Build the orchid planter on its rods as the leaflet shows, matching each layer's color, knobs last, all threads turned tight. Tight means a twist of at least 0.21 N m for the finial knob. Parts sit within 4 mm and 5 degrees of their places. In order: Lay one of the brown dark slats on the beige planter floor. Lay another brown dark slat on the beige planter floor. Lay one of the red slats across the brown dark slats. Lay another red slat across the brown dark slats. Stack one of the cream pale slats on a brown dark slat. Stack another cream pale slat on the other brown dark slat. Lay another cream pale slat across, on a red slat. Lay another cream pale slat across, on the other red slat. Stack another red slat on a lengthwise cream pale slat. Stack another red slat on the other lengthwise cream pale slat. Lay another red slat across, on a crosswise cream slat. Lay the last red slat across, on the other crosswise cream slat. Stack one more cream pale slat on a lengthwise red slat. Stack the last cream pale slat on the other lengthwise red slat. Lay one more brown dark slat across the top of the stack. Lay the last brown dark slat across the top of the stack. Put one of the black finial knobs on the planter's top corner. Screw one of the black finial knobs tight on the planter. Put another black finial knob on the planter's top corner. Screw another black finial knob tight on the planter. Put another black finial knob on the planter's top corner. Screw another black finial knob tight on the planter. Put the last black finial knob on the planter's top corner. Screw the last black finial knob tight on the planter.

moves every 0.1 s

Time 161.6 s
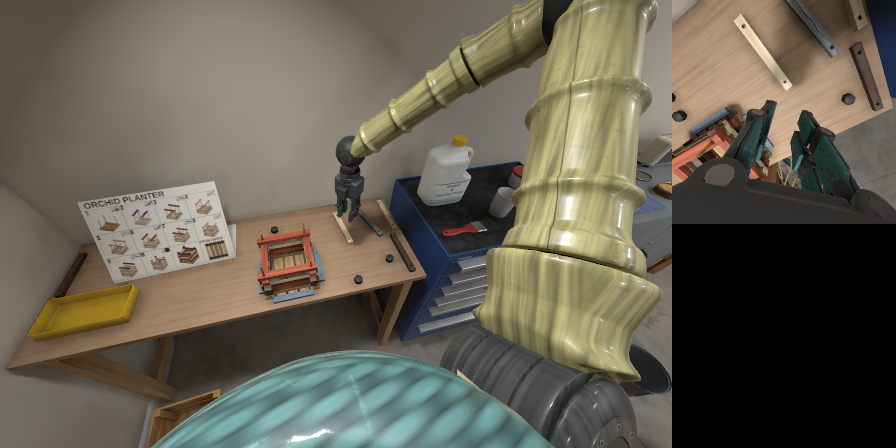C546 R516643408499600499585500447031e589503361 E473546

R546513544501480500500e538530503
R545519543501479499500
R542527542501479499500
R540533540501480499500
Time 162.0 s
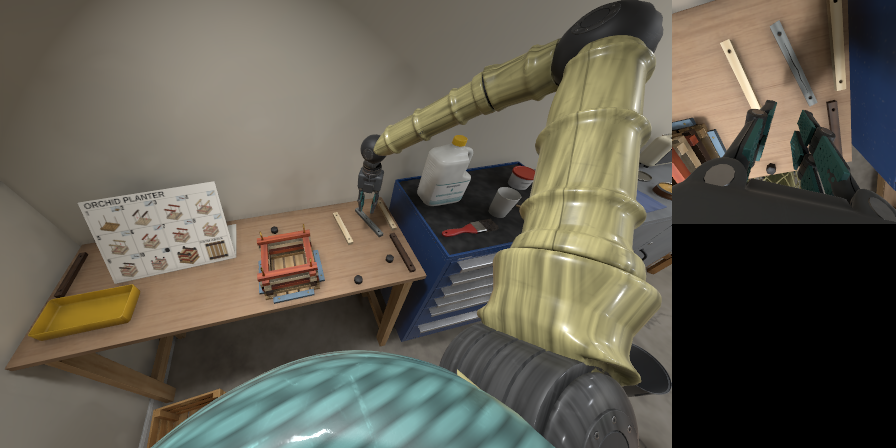C546 R533650424499600499596500472031e605518363 E473546

R539538538501480499500e513536510
R537540536501479500500e508536511
R534539534501480500500
R533538532502481500500
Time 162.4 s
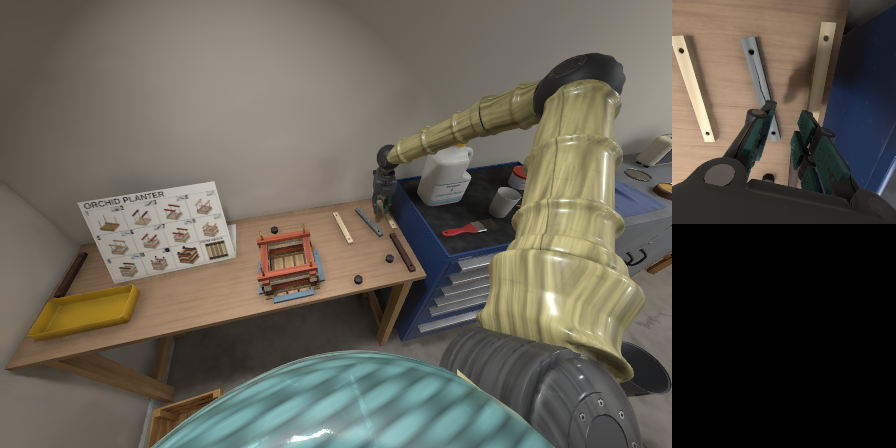C546 R552669441500600499600500505031e610534368 E473546

R528533528502484500500
R522526522501487500500
R514516515501491500500
R507509509501495500500
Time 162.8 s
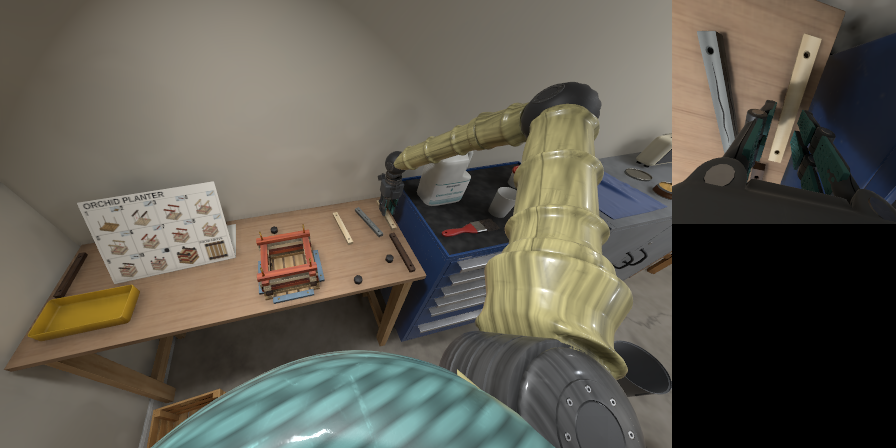C546 R561680449499600499598501522031e611546370 E473546

R502503504501498499500
R499500501501499499500
hold
hold
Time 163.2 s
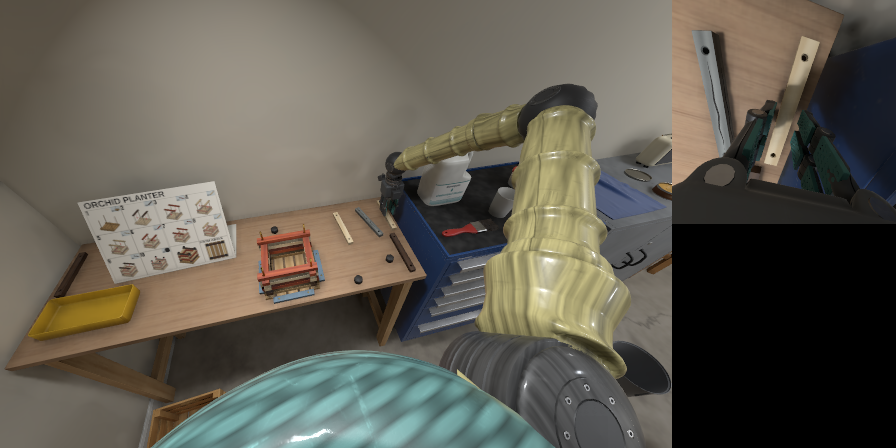C546 R562680450500600500597500523031e610547371 E473546

hold
hold
hold
hold
R500504500
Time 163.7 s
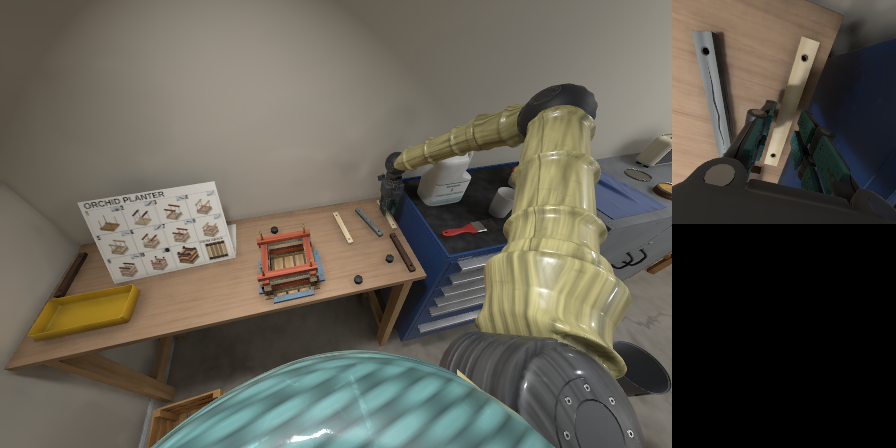C546 R561680450500600500597500523031e610547371 E473546

R501509501501499500500
R500513500
R499513500e494507505
R499510500e494504504
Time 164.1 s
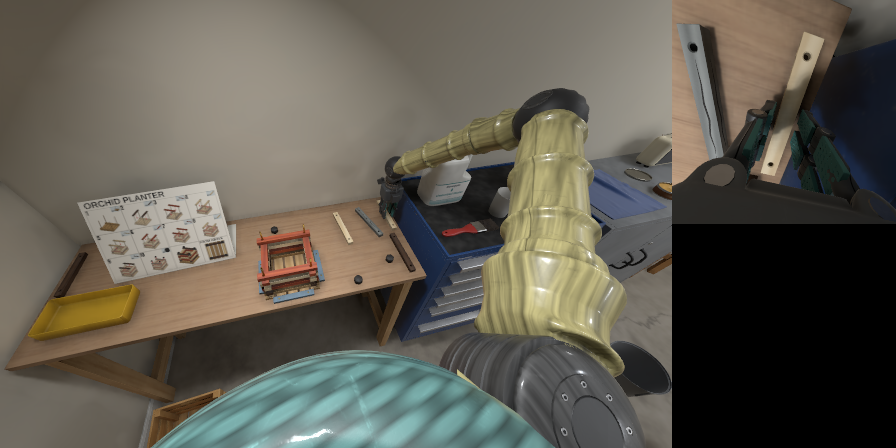C546 R562685450500600500597500524031e609549372 E473546

R499505499e497502502
Re501502500
R500500499
hold
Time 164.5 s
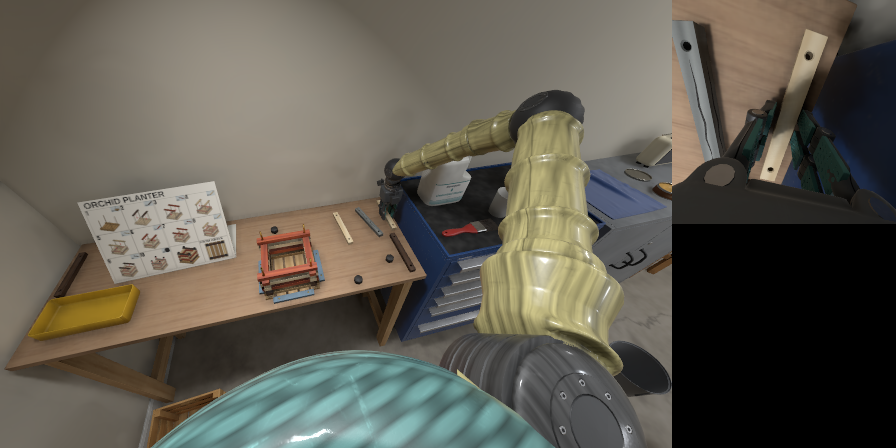C546 R562687450500600500597500524031e608550373 E473546

hold
R499499499500500500469
hold
hold
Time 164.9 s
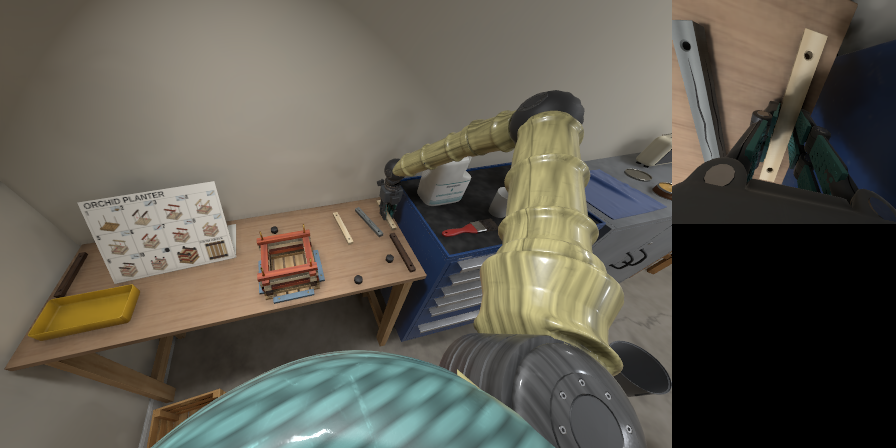C546 R562687450500600500597500524023e608550373 E473546

R500499500
R500498500
R499494500
R499489499
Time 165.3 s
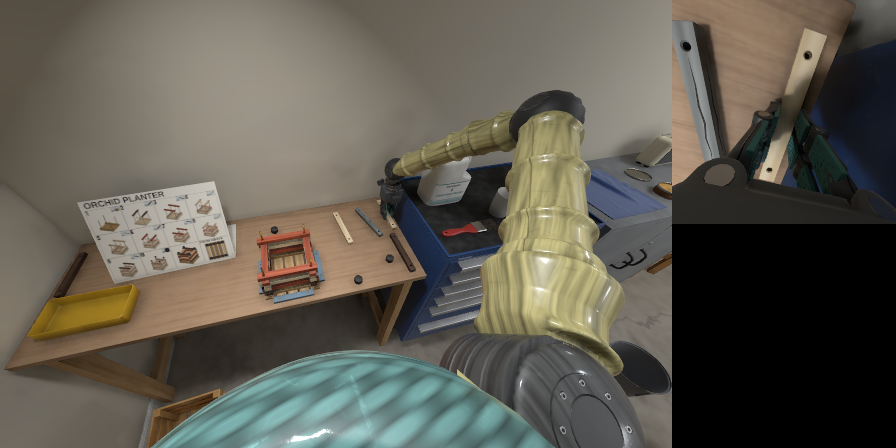C546 R562687450500600500597500524021e609550372 E473546

R497480497e505489495
R494471493e506482493
R483465485e504476492
R473465475e502475492
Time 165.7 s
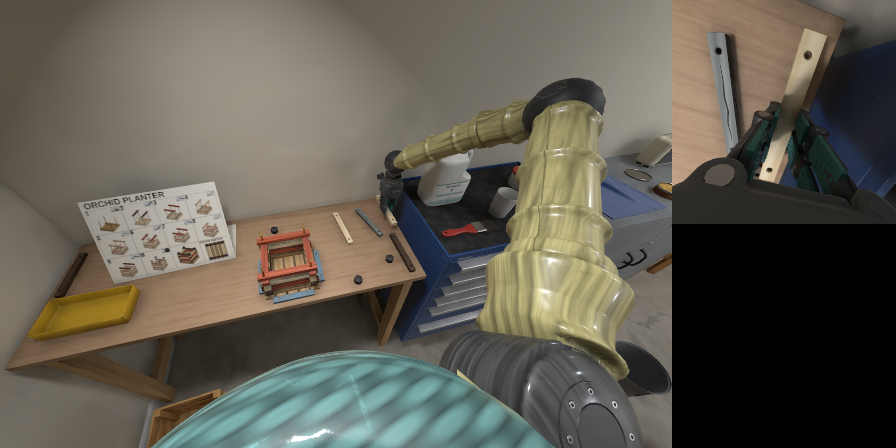C546 R558676447500600501597500524021e611543369 E473546

R466463470499500500500e500472491
R464461467e499471491
R464461466e497471491
R464463466
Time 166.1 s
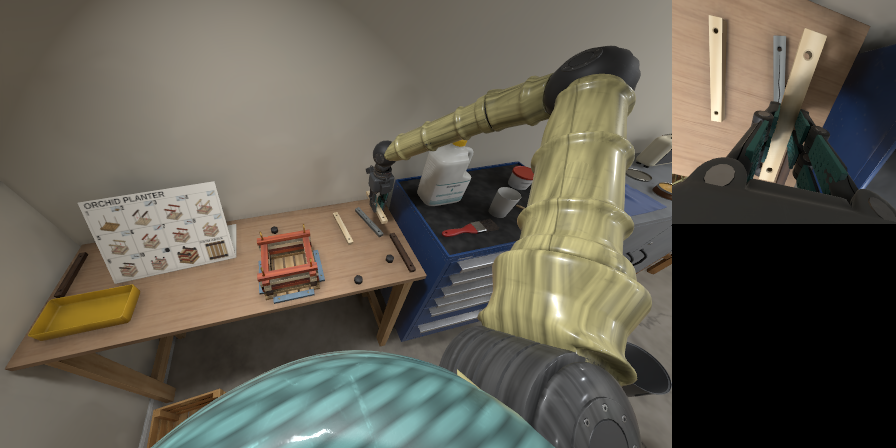C546 R543659434500600501597500524021e611530365 E473546

R462466465
R459469463
R457476461
R455482459e476476501
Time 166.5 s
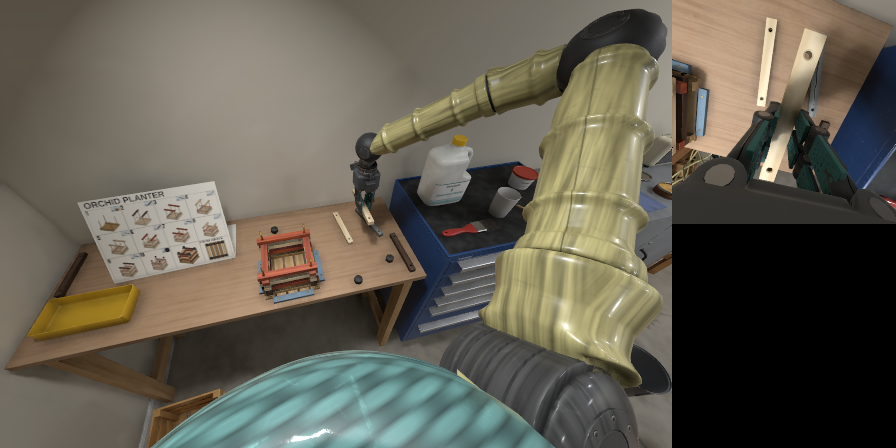C546 R528647421500600501597500524021e607519363 E473546

R455489459
R454494458
R454498458
R454500459499501500500e460485507
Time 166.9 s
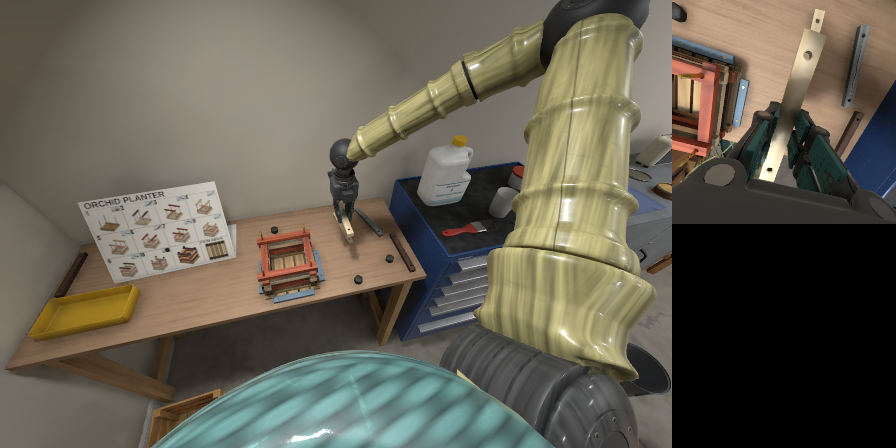C546 R507643402500600501597500524021e593511365 E473546

R455501459e457485506
R458500462e460487505
R466499469
R474500475
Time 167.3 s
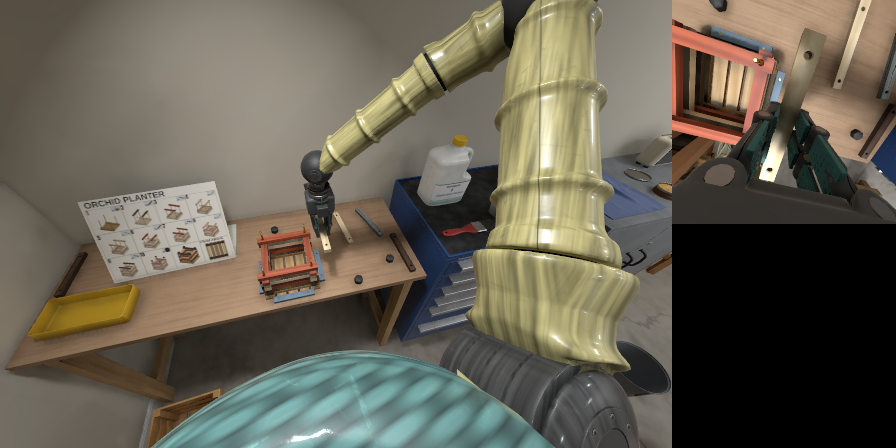C546 R491643388501600500597499524021e576505367 E473546

R483501483
R489500490
R494499496
hold
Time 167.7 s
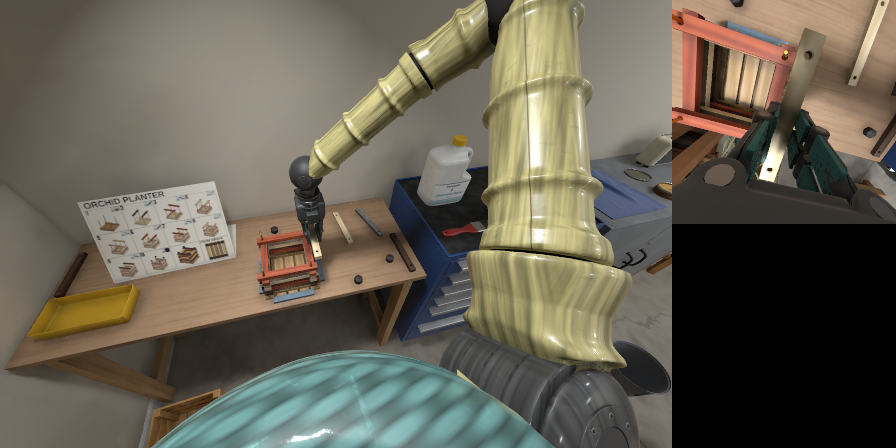C546 R484643381500600500597500524021e570504368 E473546

hold
R500500500
hold
hold
hold
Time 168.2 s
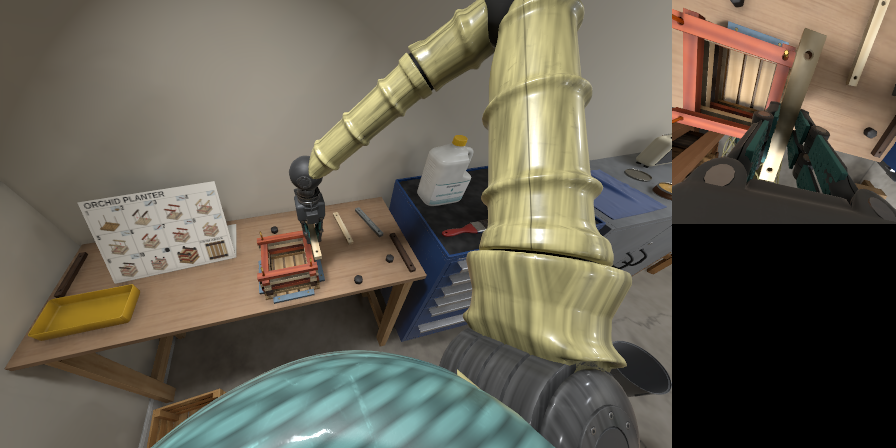C546 R483643381500600500597500524021e571504368 E473546

hold
R495500499
R491500497
R489501496
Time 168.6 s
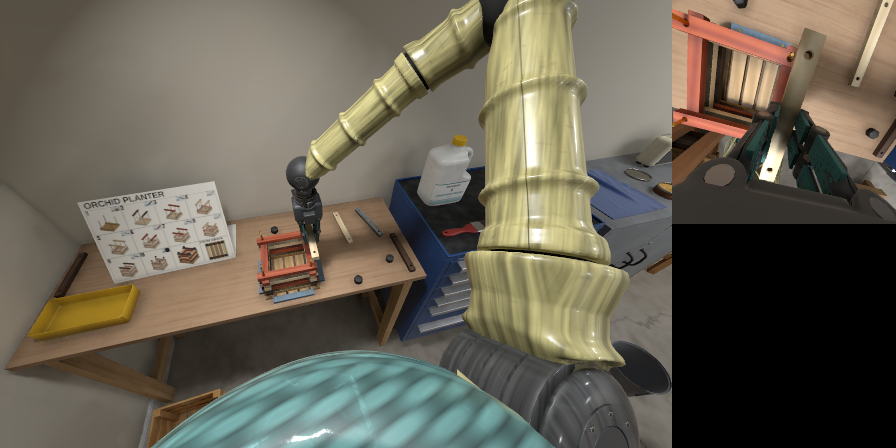C546 R481643381500600500597500524021e569504368 E473546

R489502496
R492502497
R495503498
R498504499
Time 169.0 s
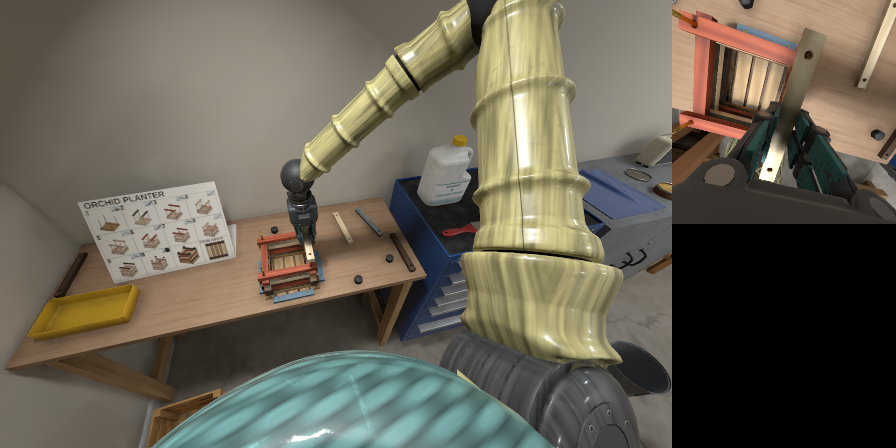C546 R478645380500600500597500524021e565504369 E473546

R499505500
R500505500
R500505500
R500504499
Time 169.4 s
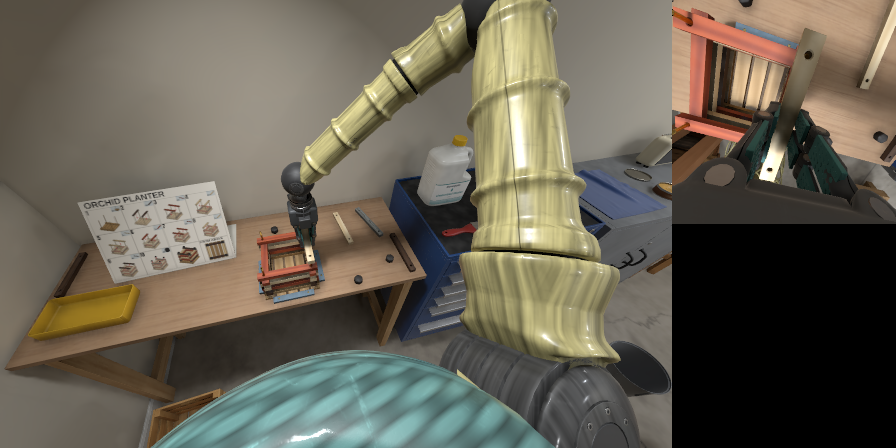C546 R478647380500600500597500524021e564506370 E473546

hold
hold
hold
R500504500e495499500
R500509500
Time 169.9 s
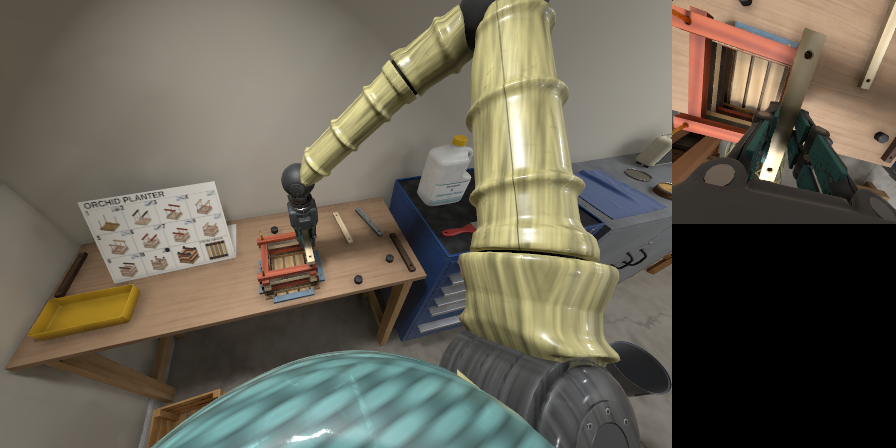C546 R478648380500600500597500524021e563506370 E473546

R499515500
R500518500
R500515500
R499509500
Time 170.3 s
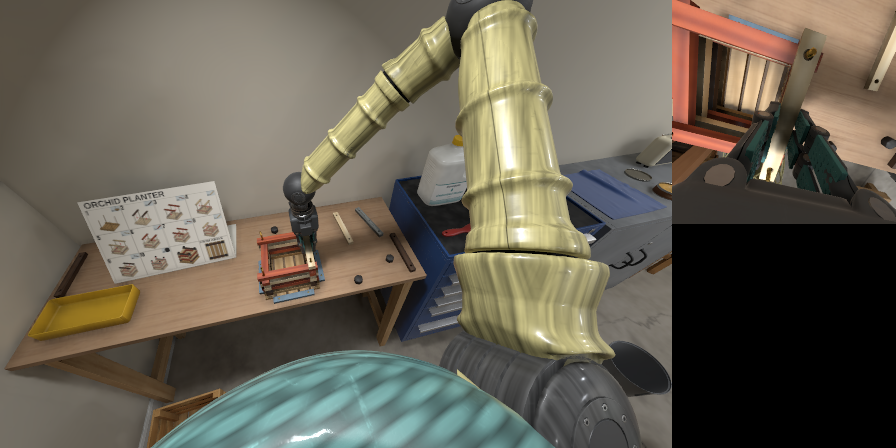C546 R478655380500600500597500524021e559509372 E473546

hold
R500500499500500500510
R500499499500500500500
hold
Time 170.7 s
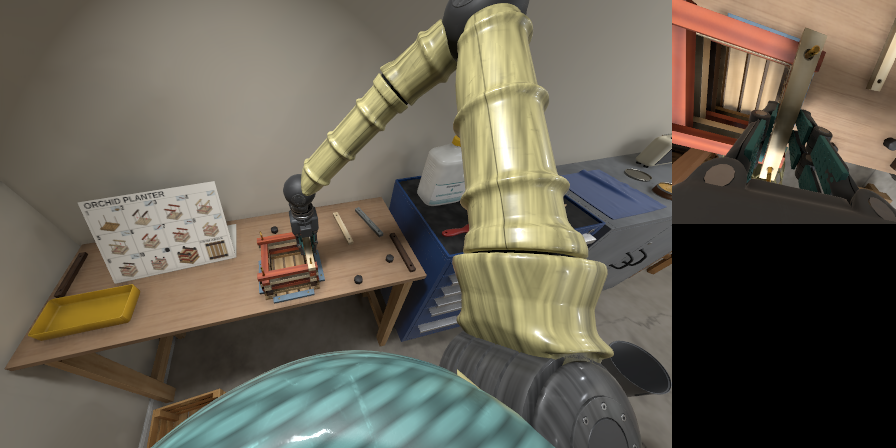C546 R478656380500600500597500523026e559509373 E473546

hold
R500500500
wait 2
R499495500
R499488500
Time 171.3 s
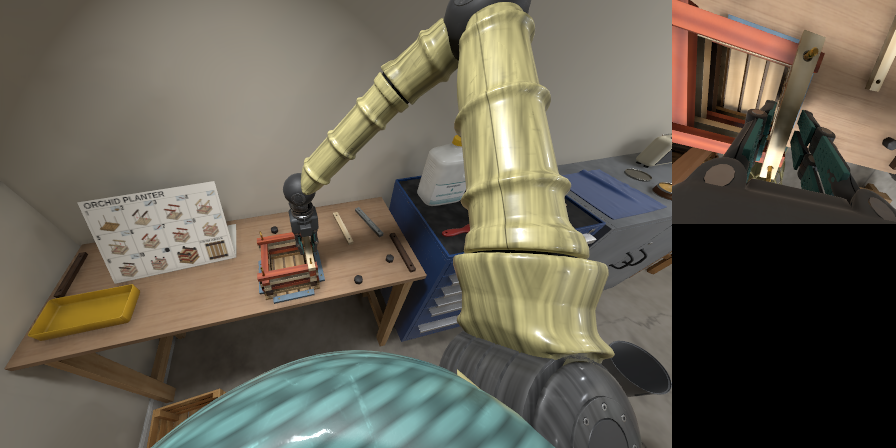C546 R478654380500600500597500523031e559509372 E473546

R500478499
R502471502
R510474516
R519483531500499500500e530501495
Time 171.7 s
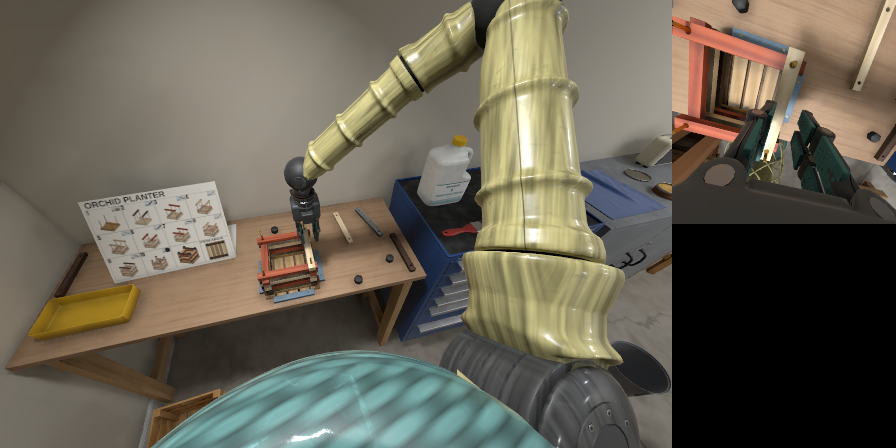C546 R480644383500600500597500523031e567505370 E473546

R526504541500498500500e527513502
R529523545500497500500e521524509
R527535544500497500500e515529513
R526538542500497500500
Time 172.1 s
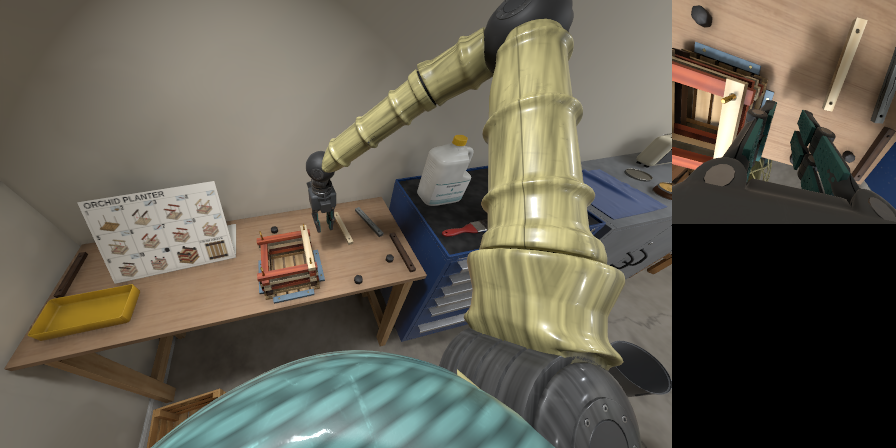C546 R493653403499600499596501528031e577514372 E473546

R526539541501497500500
R526540541501498500500
R525538539501498500500
R523536537501498500500
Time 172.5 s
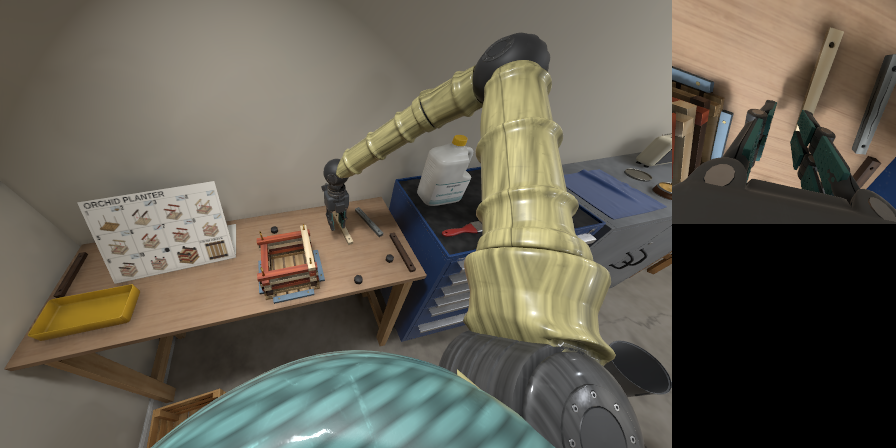C546 R503668419500600499595501530031e581529377 E473546

R519530531501498500500e500524508
R515524524501498500500
R509515516
R506509509
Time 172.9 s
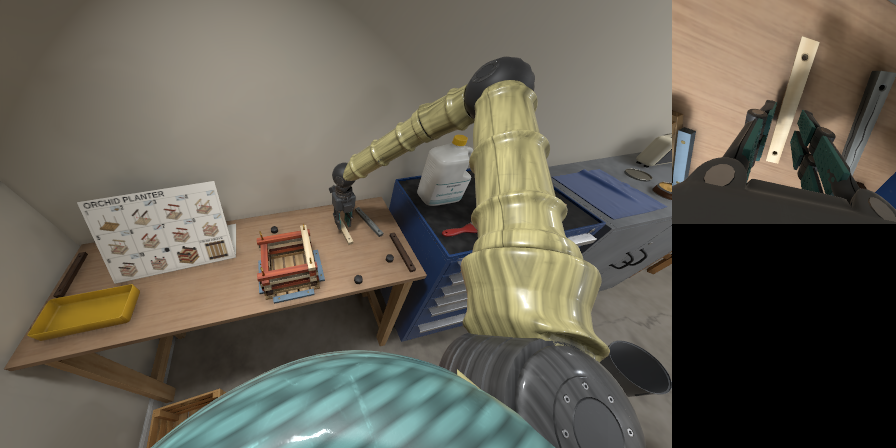C546 R511679430499600499594501533031e582538380 E473546

R503504504
hold
hold
hold
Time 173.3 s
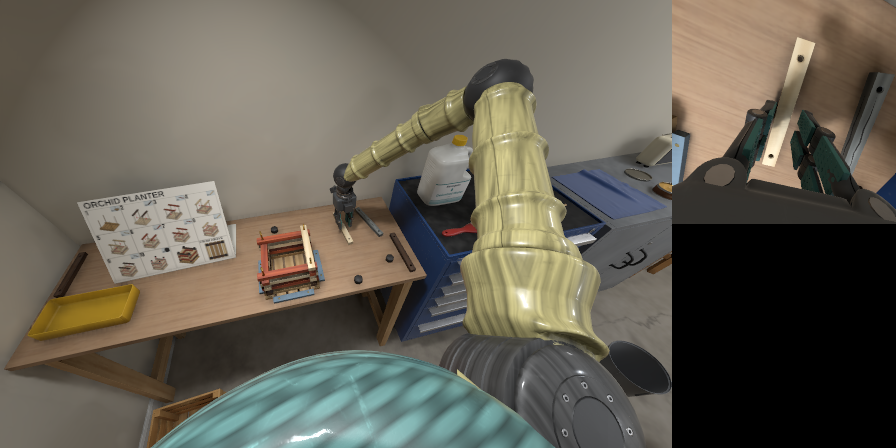C546 R511680431500600500594500533031e582539380 E473546

hold
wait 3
R499504499500499500500
R498509498500498499500
R499513499
